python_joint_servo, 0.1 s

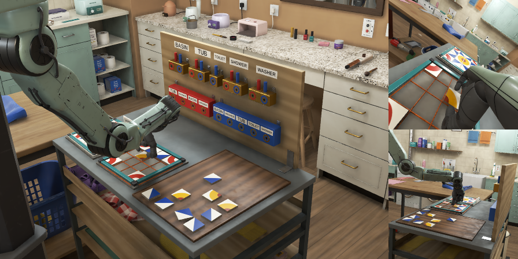R joints -1 29 61 38 -81 -72, 656 141 29, -7 4 -100, 32 95 2, 30, tips 22 23 129, 22 90 131, 8 54 82, -13 51 73. Torso joints 767. Base. Camera -563 -786 893, 78 44 -45, 48 -88 -4
arm.servo_j([-0.015, 0.504, 1.060, 0.657, -1.418, -1.261])
arm.gripper.move(0.030)
arm.move_thumb(0.022, 0.023, 0.129)
arm.move_index(0.022, 0.090, 0.131)
arm.move_middle(0.008, 0.054, 0.082)
arm.move_ring(-0.013, 0.051, 0.073)
torso.move(0.767)
base.move(0.000, 0.000, 0.000)

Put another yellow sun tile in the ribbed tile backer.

arm.servo_j([0.045, 0.432, 1.212, 0.657, -1.506, -1.258])
arm.move_thumb(0.022, 0.022, 0.129)
arm.move_middle(0.008, 0.053, 0.088)
arm.move_ring(-0.013, 0.050, 0.079)
base.move(0.000, 0.000, 0.001)
